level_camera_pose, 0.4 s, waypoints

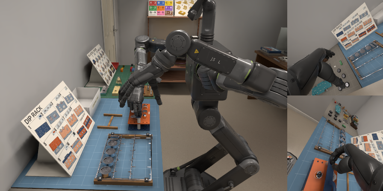R -27 581 1045, 0 100 1, -28 0 -96, 9, tips 9 35 124, 30 56 125, 11 61 125, -10 42 62, -21 41 56. L -7 317 648, 0 100 0, 100 0 -4, 96, tips 15 12 123, 21 -106 124, 4 -106 125, -13 -107 122, -28 -104 102. Base. Camera 687, 0 42 91, 100 0 0
R493645511500600501472500404009t500500500i500500500m500500500r500500500l500500500 L498579412500600500600500496096t500500500i500500500m500500500r500500500l500500500 B500500500

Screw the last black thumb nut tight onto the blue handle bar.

R493645511500600501472500404000t508509497i494498498m497492498l501500499
